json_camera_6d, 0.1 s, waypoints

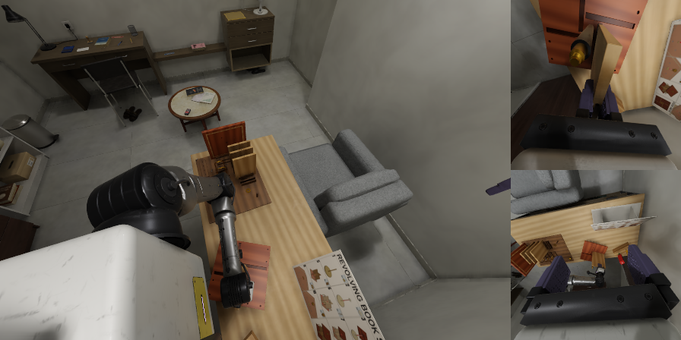R 440 72 278, 0 53 85, 32 80 -50, 94. L -54 423 636, 1 53 85, 99 13 -9, 12. Base. Head 71 58. Camera 1014, 0 -53 -85
{"right": {"position": [0.440, 0.072, 0.278], "rotation": [0.946, -0.275, 0.173, 0.325, 0.800, -0.504], "gripper": 0.094}, "left": {"position": [-0.054, 0.423, 0.636], "rotation": [0.156, -0.836, 0.526, 0.988, 0.129, -0.088], "gripper": 0.012}, "base": [0.000, 0.000, 0.000], "head": [1.239, 1.009]}

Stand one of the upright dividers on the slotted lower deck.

{"right": {"position": [0.440, 0.072, 0.278], "rotation": [0.946, -0.275, 0.173, 0.325, 0.800, -0.504], "gripper": 0.094}, "left": {"position": [-0.054, 0.426, 0.641], "rotation": [0.160, -0.836, 0.525, 0.987, 0.132, -0.091], "gripper": 0.000}, "base": [-0.001, 0.000, 0.000], "head": [1.236, 1.009]}
